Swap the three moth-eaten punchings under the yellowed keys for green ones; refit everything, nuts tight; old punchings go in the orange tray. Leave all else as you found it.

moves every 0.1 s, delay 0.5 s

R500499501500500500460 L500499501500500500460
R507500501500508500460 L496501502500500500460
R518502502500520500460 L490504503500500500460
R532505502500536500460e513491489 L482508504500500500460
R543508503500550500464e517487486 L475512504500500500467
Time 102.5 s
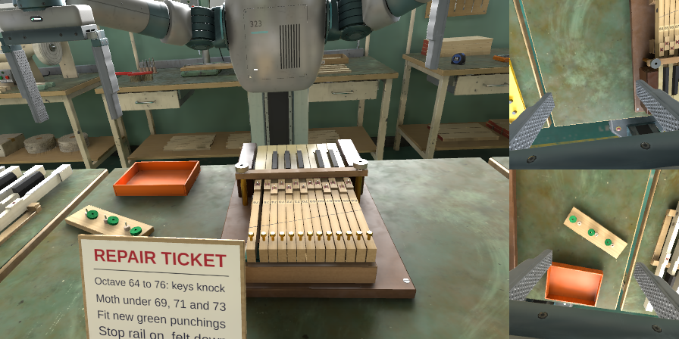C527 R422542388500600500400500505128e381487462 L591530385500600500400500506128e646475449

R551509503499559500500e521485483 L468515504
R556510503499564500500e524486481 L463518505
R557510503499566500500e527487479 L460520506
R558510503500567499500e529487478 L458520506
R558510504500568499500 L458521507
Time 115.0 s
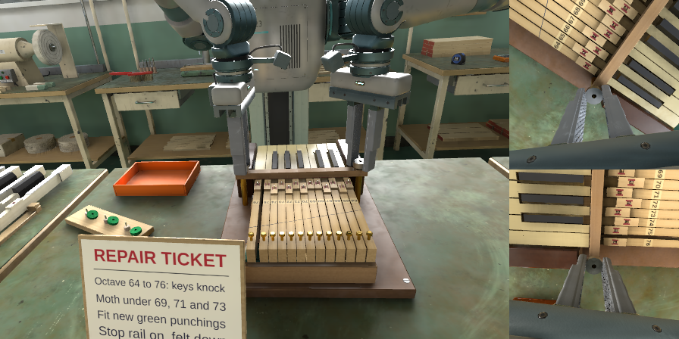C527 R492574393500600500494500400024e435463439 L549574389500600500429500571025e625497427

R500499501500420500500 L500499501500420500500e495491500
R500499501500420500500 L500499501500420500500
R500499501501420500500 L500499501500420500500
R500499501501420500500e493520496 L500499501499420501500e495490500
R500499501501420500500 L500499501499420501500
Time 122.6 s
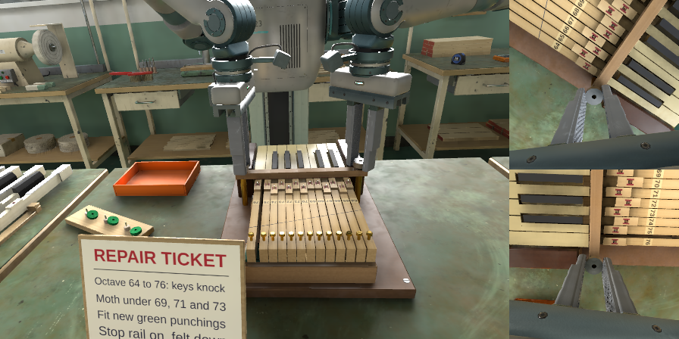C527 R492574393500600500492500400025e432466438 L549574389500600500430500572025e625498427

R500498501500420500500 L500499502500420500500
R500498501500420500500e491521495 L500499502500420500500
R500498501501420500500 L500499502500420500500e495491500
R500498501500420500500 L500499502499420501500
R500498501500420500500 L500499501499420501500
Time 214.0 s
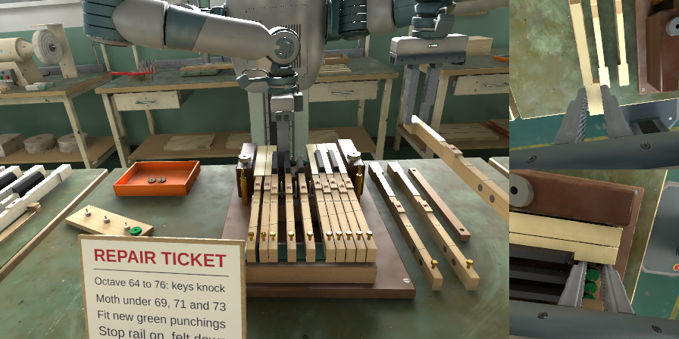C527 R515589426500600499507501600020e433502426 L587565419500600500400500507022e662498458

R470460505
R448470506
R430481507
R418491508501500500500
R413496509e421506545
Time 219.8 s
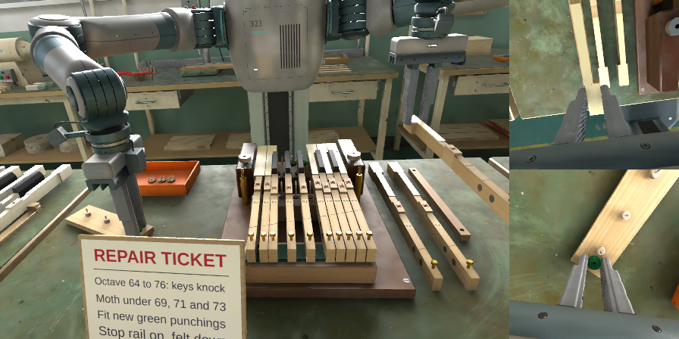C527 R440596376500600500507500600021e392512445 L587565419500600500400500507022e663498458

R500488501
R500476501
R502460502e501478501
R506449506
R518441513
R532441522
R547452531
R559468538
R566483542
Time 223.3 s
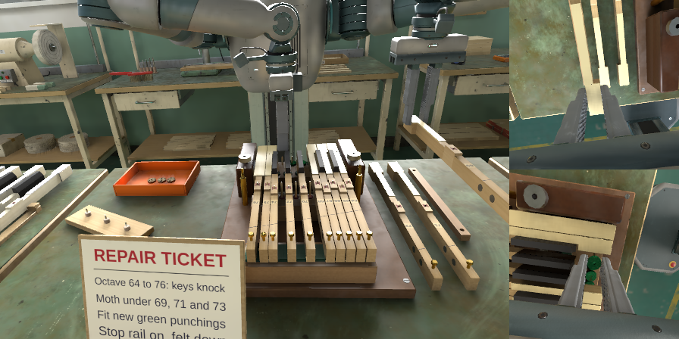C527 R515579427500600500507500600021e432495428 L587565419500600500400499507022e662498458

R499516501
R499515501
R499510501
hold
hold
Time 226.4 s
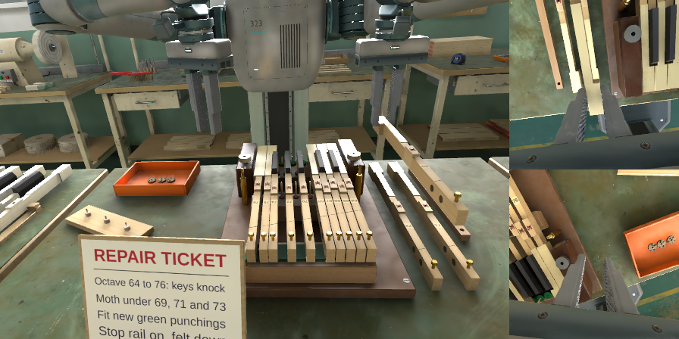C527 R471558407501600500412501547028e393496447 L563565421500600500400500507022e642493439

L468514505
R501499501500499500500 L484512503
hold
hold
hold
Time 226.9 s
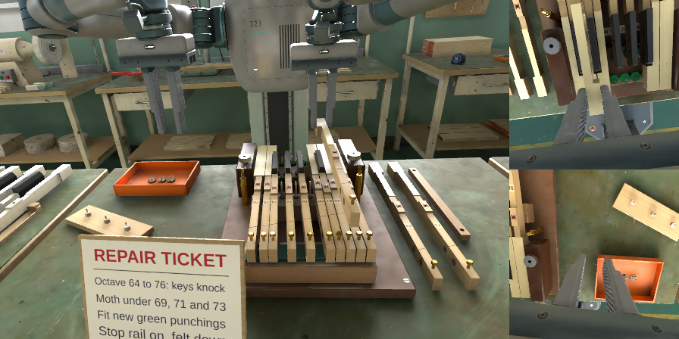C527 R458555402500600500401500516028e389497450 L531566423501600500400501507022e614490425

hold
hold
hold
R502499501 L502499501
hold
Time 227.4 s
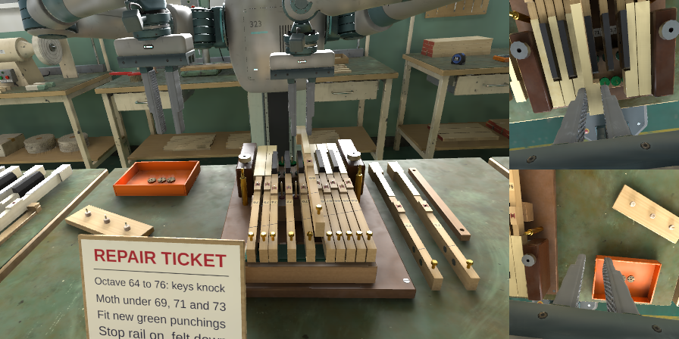C527 R458555402500600500401500515028e389497450 L525569424500600500400500507022e610491423

R503499501 L502499501
hold
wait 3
L501504501
L501509501
L501514501
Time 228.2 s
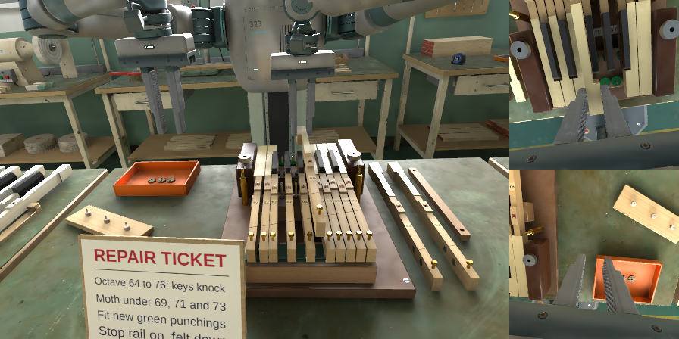C527 R459555402500600500401500515028e389497450 L526569424500600500400500507022e610492423

L501516500
L501518500
L501519501
L501519501
L501517501
L500512501
L500506501499500500500
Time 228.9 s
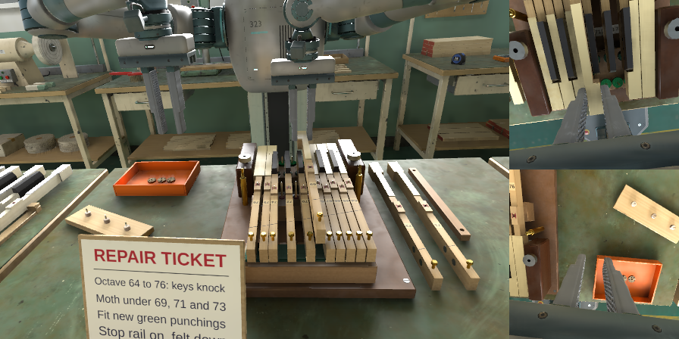C527 R459555402500600500401500515028e389497450 L526574424500600500400500507022e610495422

hold
hold
hold
L501499500500500500510
L501499500500500500509
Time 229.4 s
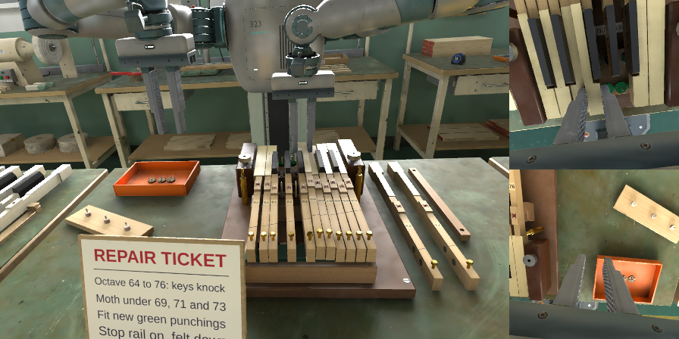C527 R459555402500600500401500515028e389497450 L526580424500600500400500507022e610499421

hold
L501500501
L501493501
L501482501
L508471500e508481506
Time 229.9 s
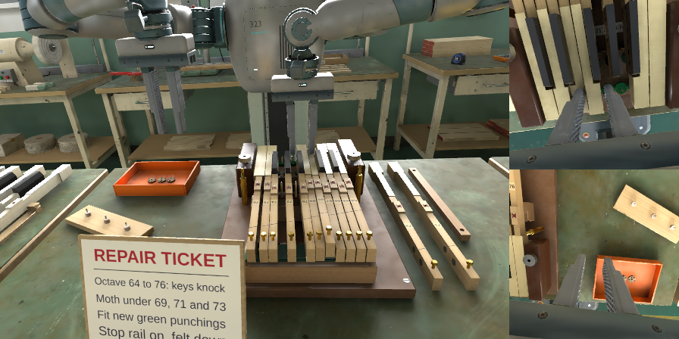C527 R459555402500600500401500515028e389497450 L526581424500600500400500507032e610499421

L522466499
L542471497
L564480495
L580490493e577503534
L589496491e584508542
L585506492e577514543
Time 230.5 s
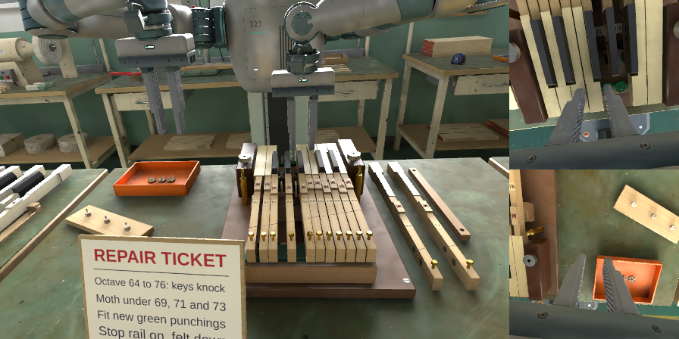C527 R459555402500600500401500515028e389497450 L527576423500600500400500507031e612495423

L574521494e564521539
L555537496
R499499501 L534549498
L516551499
L506547500
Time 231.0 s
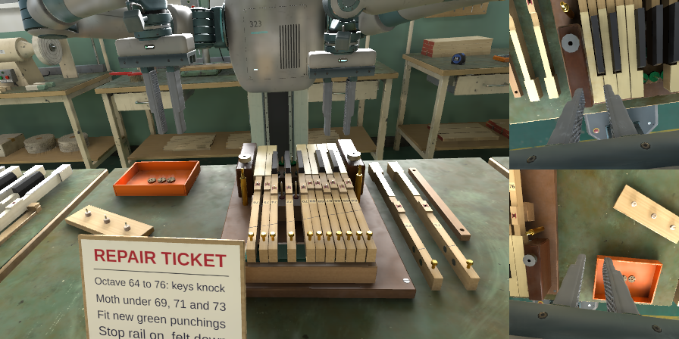C527 R459555402500600500401500515028e389497450 L552570421499600500400499507031e639495436

L502538501
L500530501
L500521501
hold
hold
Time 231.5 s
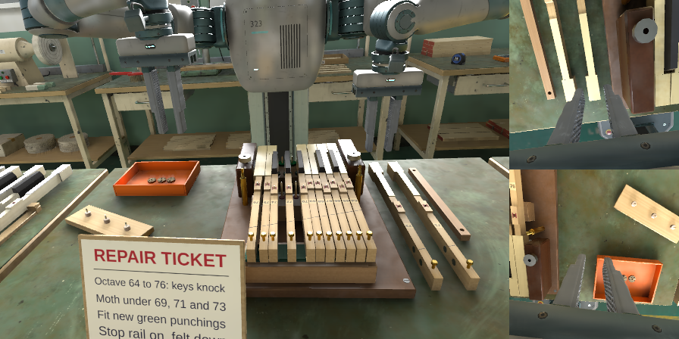C527 R459555402500600500401500515028e389497450 L569584420500600500400500507031e650506444

hold
hold
hold
hold
hold
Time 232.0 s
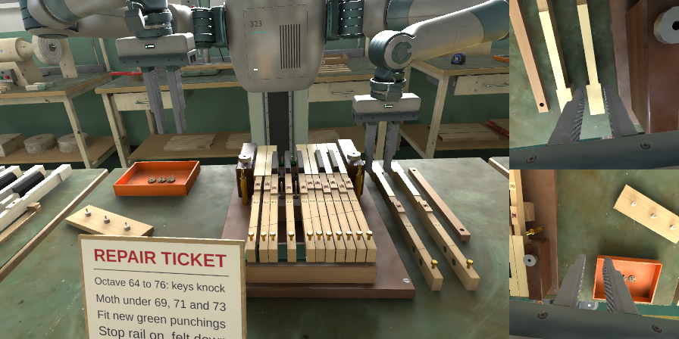C527 R459555402500600500401500515028e389497450 L570595420500600500400500507031e650511443

L499499501
hold
hold
L500499501500500500469
hold
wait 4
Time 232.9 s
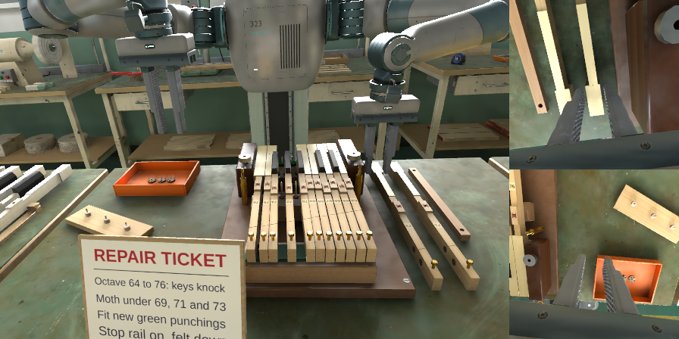C527 R459555402500600500401500515028e389497450 L569595420500600500400500507022e650511443

L500486501e499490500
L500472501e499482501
L499456501
L499447501
L500443502
L498442501
L488448502e489471497
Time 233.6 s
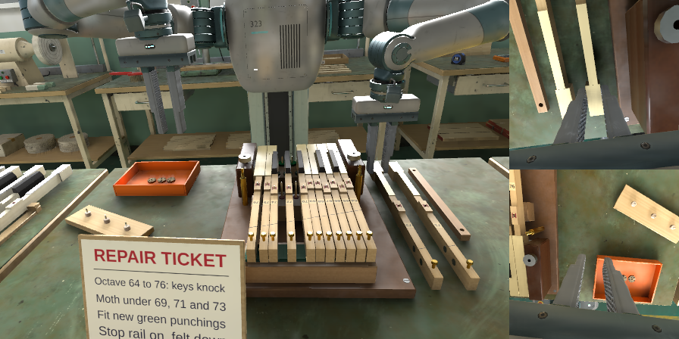C527 R459555402500600500401500515028e389497450 L570592420500600501400500507022e650509443

L473456503e476472487
L452470506e458475474
L434482508e441481464
L421492509e428485459
L416497510e421489460
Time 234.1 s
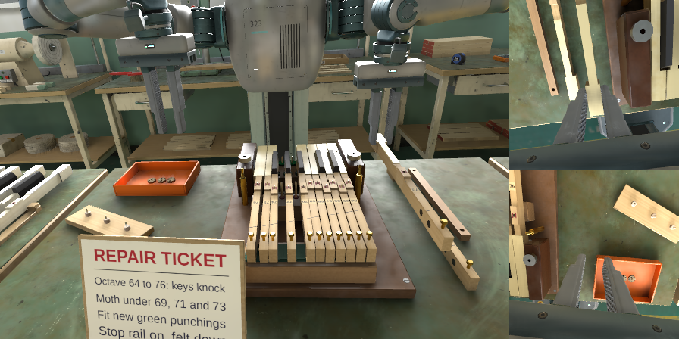C527 R459555402500600500401500515028e389497450 L569572420500600500400500507022e650498445

L414498510e418491464
L416499511e419494470
L424502510e425498476
L435506509e435503482
L454511506e454506488
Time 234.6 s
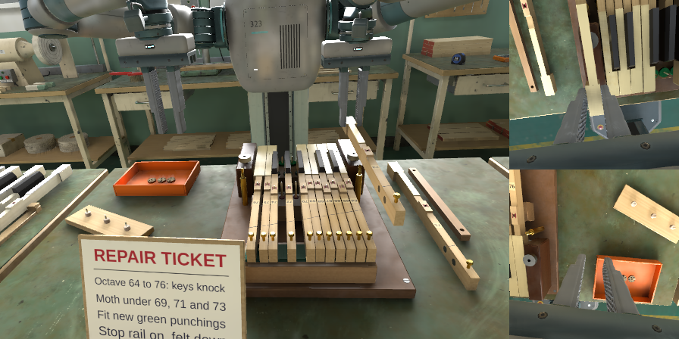C527 R459555402500600500401500515028e389497450 L546565422501600501400501507022e629490431

L471514504
L486512502
hold
hold
hold
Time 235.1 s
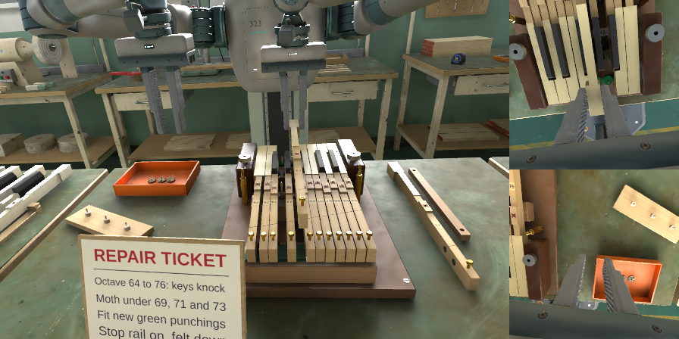C527 R458555402500600500401500515028e389497450 L517566424501600501400501507022e601489421

L501499501
hold
hold
hold
L502499501
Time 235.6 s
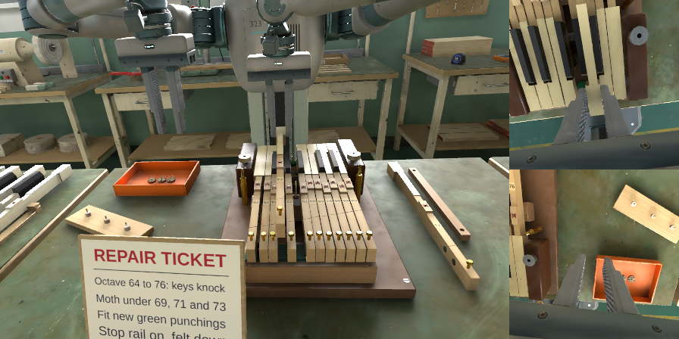C527 R458555402500600500401500515028e389497450 L514569424500600501400500507022e598490420

hold
L502499501
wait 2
L501504501
L501509501498500500500
L501514501
L501516500
L501517500499500501500
L501518501
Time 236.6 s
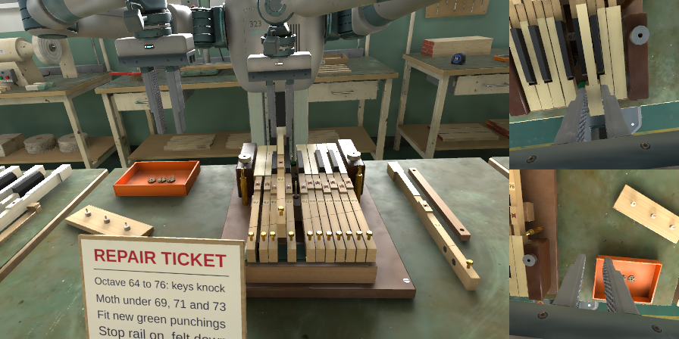C527 R459555402500600500401500515028e389497450 L514570424500600501400500507022e598491420

L501519501
L501517501
L501512501
hold
hold
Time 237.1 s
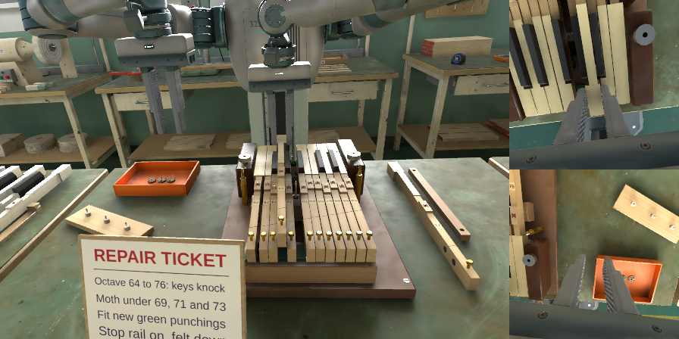C527 R458555402500600500401500515028e389497450 L514576424500600500400500507022e598495419

hold
hold
L501499500500500500510
L501499500500500500509
hold
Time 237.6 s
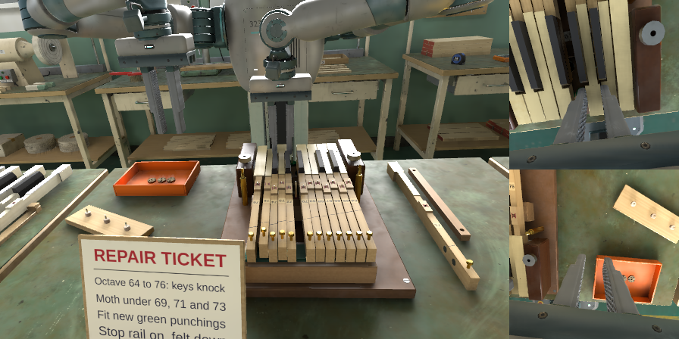C527 R459555402500600500401500515028e389497450 L514581424499600500400499507022e598498418

L501500501
L501493501
L501482501
L508471500e508481505
L520466499
L539471497
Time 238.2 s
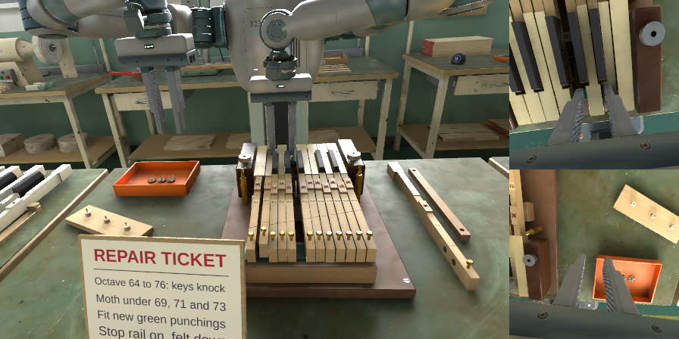C527 R459555402500600500401500515028e389497450 L514581424499600500400500507031e598498418

L559480495
L575490494
L584496493e582503530
L587498493
L588499493
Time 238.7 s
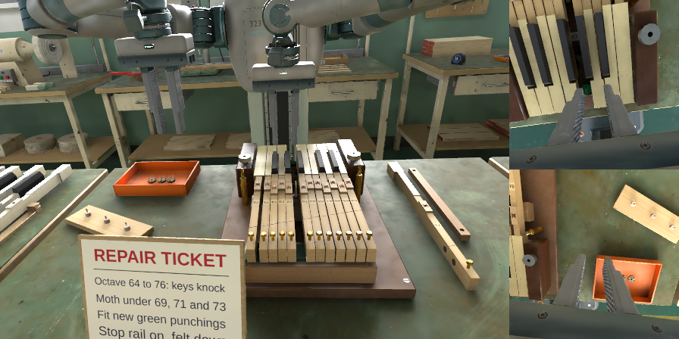C527 R458555402500600500401501515028e389497450 L518572424499600499400500507031e603492421

L588500493
L587501493e573514549
L580509493e563516547
L568523495
L549537497
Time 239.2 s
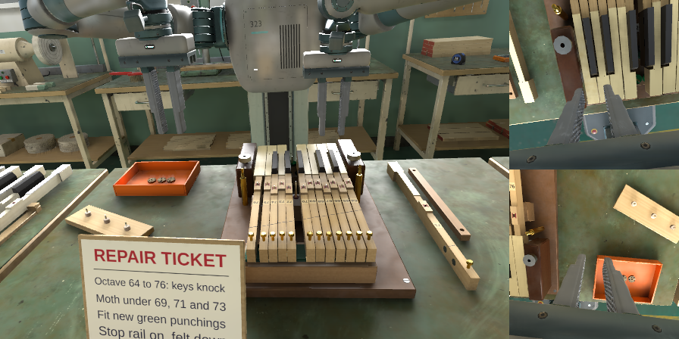C527 R459555402500600500401500515028e389497450 L549569421499600500400499507031e633493433

L529548499
L513549499
L505545500
L501537501
L500529501e496511495
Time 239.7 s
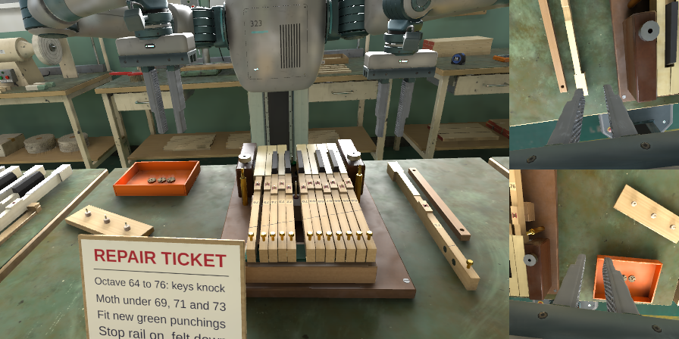C527 R459555402500600500401500515028e389497450 L578575420499600500400499507031e657500451

L500521501e495507495
Le497505497
hold
hold
hold
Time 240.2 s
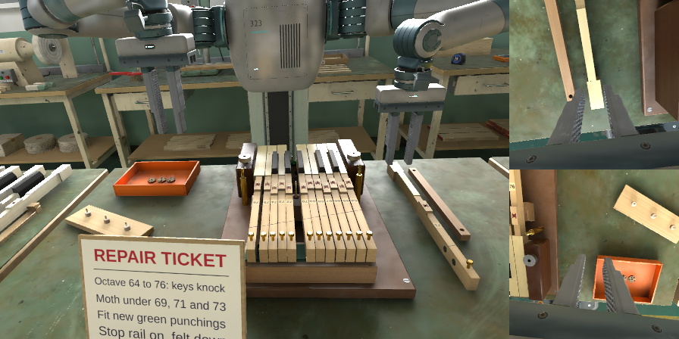C527 R459555402500600500401500515028e389497450 L581592419499600500400499507031e659509452

hold
hold
hold
L499499501
L498499501
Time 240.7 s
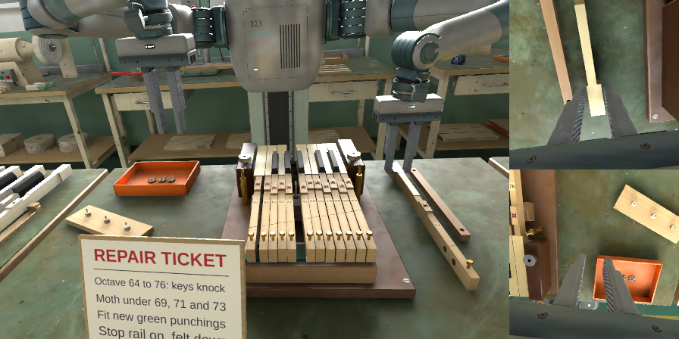C527 R459555402500600500401500515028e389497450 L581595419499600500400499507031e659510451

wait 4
L500499501500500499469
hold
hold
L500499501500500500500
hold
hold
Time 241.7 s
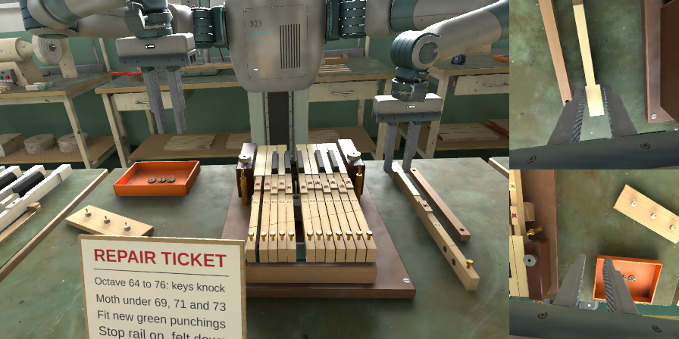C527 R459555402500600500401500515028e389497450 L581595419499600500400499507031e658510451

L500486501
L499472501
L499457501
L499447501e500473504
L500443501
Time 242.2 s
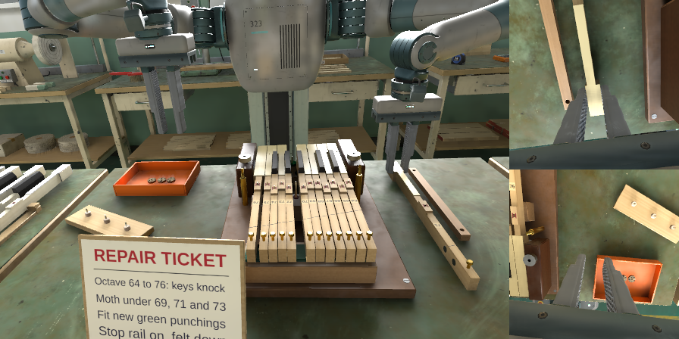C527 R459555402500600500401500515028e389497450 L581595419500600500400500507022e658510451

L498442501
L486447502
L470456504
L447470506e459476467
L428483508e441478455
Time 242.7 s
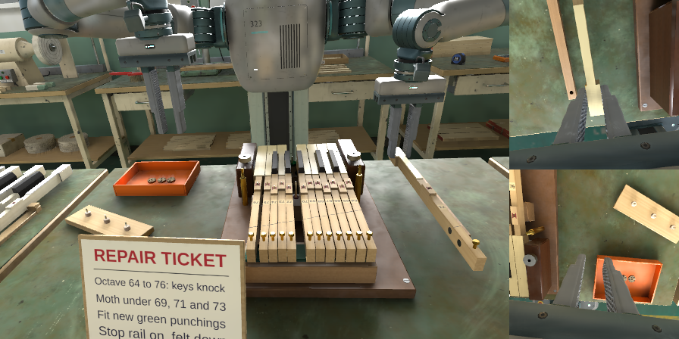C527 R459555402500600500401500515028e389497450 L581580419500600500400500507022e659503452

L415492510e429480450
L409496511e420485450
L408498511e416487455
L409499511
L417502510
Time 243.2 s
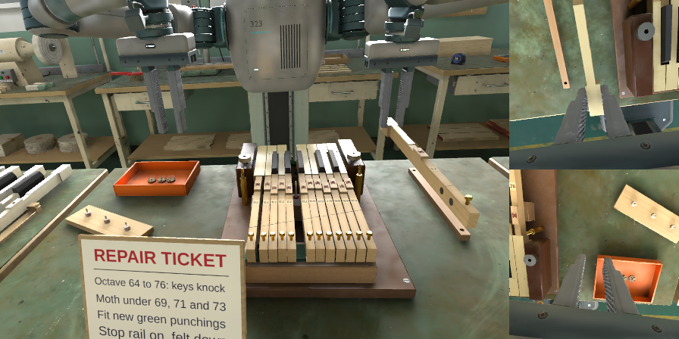C527 R459555402500600500401500515028e389497450 L569565420500600500400500507022e649493445

L427505509
L447511507
L466515505
L484512503
L494507502
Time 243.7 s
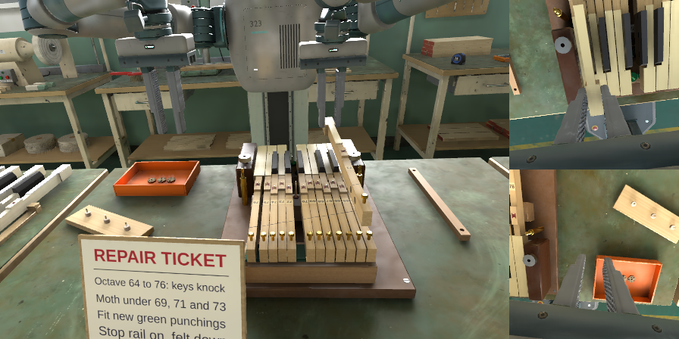C527 R459555402500600500401500515028e389497450 L534565422501600501400501507022e618488427

hold
hold
hold
hold
hold
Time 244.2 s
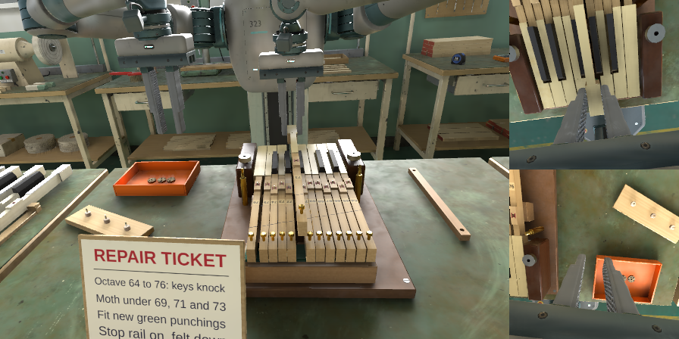C527 R459555402500600500401500515028e389497450 L520569424500600500400500507022e604490421

hold
L502499501498500500500
hold
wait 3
L501504500e500503499
L501509500e499504499
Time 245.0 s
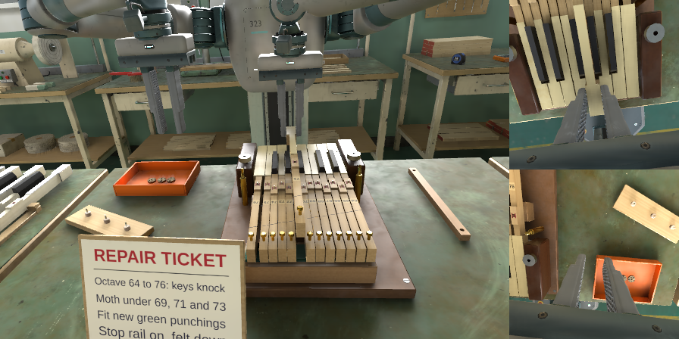C527 R459555402500600500401500515028e389497450 L520569424500600500400500507022e604490421

L501514500
L501516501
L501518501
L501518501
L501519501
L501517501500500500500
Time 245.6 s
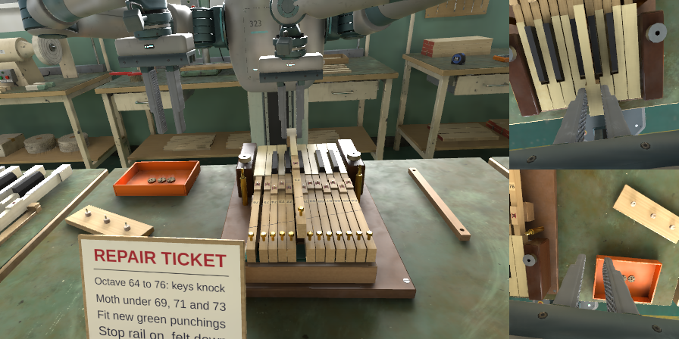C527 R459555402500600500401500515028e389497450 L520572424500600499400500507022e604491421

L501513501
hold
hold
hold
hold
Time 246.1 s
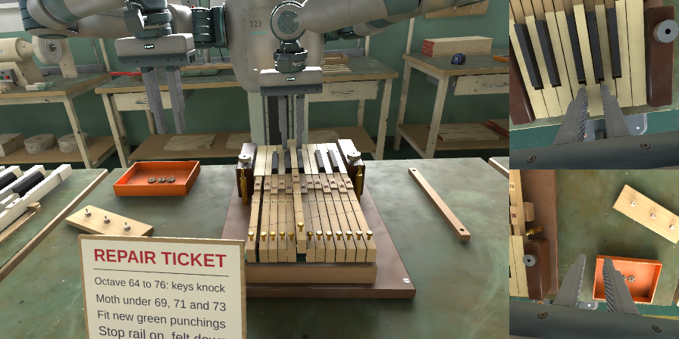C527 R459555402500600500401500515028e389497450 L520579424500600500400500507022e603496420

L500499501500500500510
L500499501500500500509
L501497501
L501487501
L503475499
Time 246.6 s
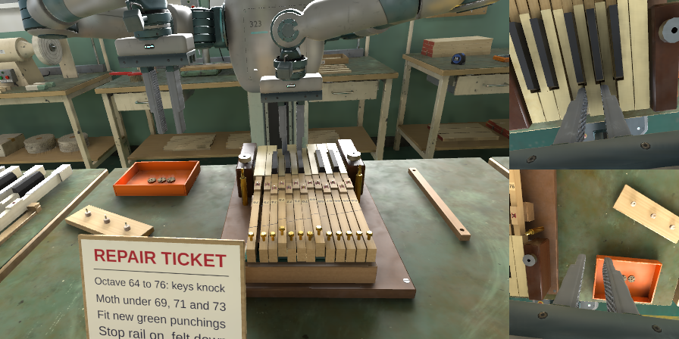C527 R459555402500600500401500515028e389497450 L520581424500600500400500507022e603497420

L512466494
L525464486e529480511
L545472476e548487516
L562483466e560496520
L573492460
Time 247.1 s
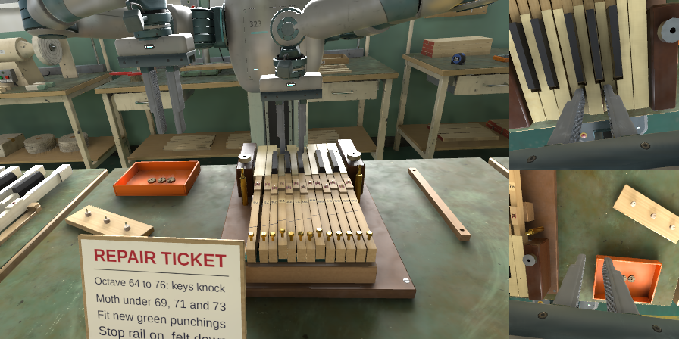C527 R459555402500600500401500515028e389497450 L520578424500600500400500507031e603495420

L578497457
L580499456500500500500
L580500456e558513529
L580500456e552512529
L580500456e545510528
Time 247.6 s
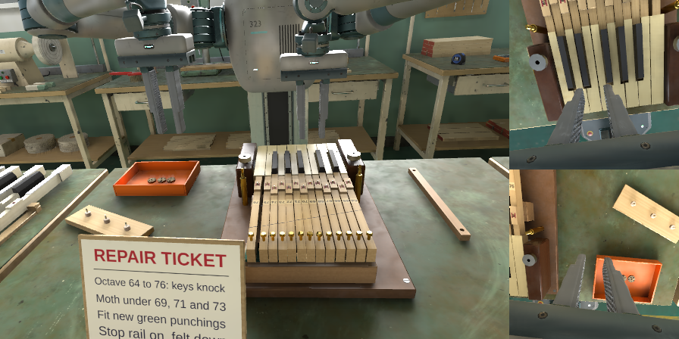C527 R459555402500600500401500515028e389497450 L536569415500600500400500507031e620491427

L579502457e538511525
L574508460e531514521
L559526468e522519514
L542544477e513523507
L524556487
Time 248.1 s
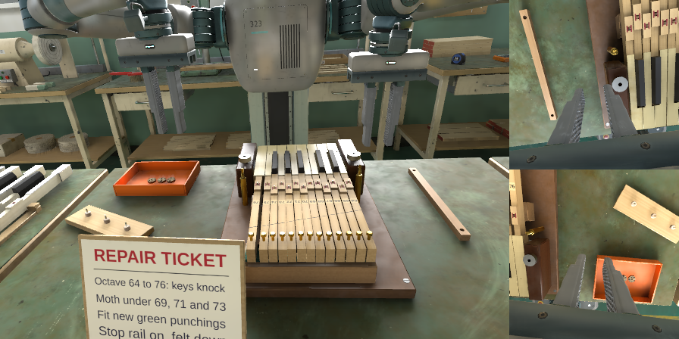C527 R459555402500600500401500515028e389497450 L567569398499600500400499507031e642496439

L511559494
L504551499
L501542501
L500532501
L499524501
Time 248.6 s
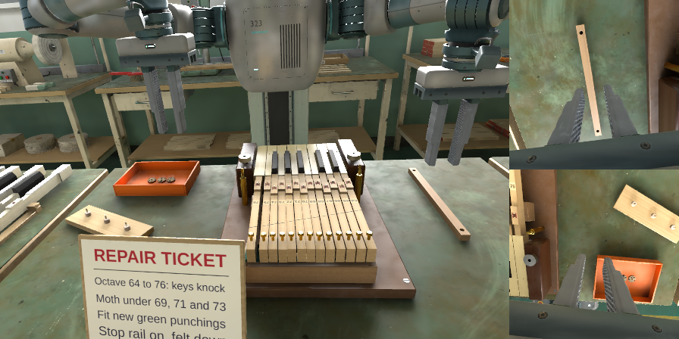C527 R459555402500600500401500515028e389497450 L589579387499600501400499507031e651503445

L499515501
hold
hold
hold
hold
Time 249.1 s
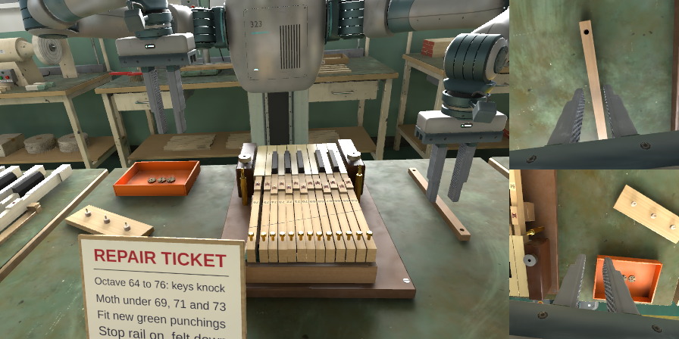C527 R459555402500600500401500515028e389497450 L590596386500600500400500507031e651511444

hold
hold
L499499501
hold
hold
L499499501500500500469
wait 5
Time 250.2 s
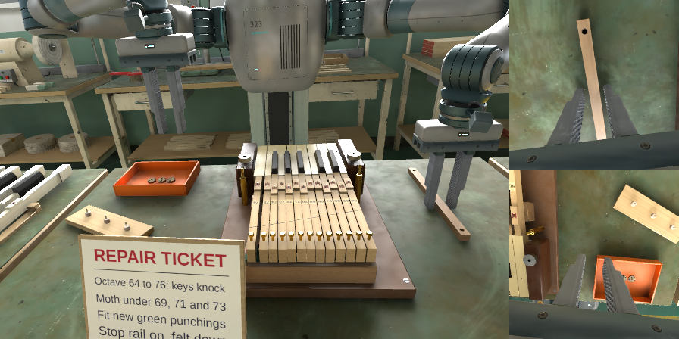C527 R459555402500600500401500515028e389497450 L590598386500600500400500507031e651512443

L500486501
L500472501
L500454501
L499442501e501475503
L496433502500497500500e497469501
L488430502500492500500e492466498
L469441504500478500500e480469489
